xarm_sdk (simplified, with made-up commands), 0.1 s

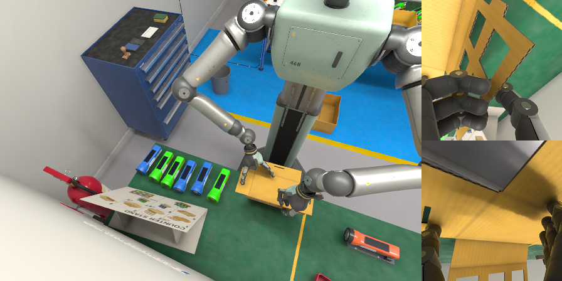R 344 -59 822, 36 42 -83, -69 72 6, 126, tips 0 -77 144, 23 76 145, 0 74 147, -23 74 147. L 497 94 972, 24 -18 -95, 87 47 13, 0, tips 0 -2 145, 23 -11 109, 0 -11 108, -23 -11 109. Base. Camera 808 5 1872, -45 -30 -84, -45 89 -8
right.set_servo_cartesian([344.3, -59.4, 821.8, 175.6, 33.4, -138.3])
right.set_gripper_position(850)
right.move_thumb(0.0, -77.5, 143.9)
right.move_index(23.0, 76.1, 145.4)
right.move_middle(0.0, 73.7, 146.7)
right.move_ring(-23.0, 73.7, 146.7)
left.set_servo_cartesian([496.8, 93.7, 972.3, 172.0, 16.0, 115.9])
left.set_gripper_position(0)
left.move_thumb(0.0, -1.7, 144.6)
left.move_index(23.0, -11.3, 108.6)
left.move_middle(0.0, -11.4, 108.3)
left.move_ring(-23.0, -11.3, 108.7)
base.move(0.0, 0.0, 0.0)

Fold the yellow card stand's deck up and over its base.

right.set_servo_cartesian([344.4, -61.9, 809.9, 173.2, 32.9, -139.4])
right.set_gripper_position(799)
right.move_thumb(0.0, -69.0, 147.0)
right.move_index(23.0, 69.0, 148.1)
right.move_middle(0.0, 73.6, 146.8)
right.move_ring(-23.0, 73.6, 146.7)
left.set_servo_cartesian([454.5, 89.6, 986.2, 171.1, 15.6, 114.9])
left.move_thumb(0.0, -3.3, 143.6)
left.move_index(23.0, -11.4, 108.1)
left.move_ring(-23.0, -11.6, 109.1)
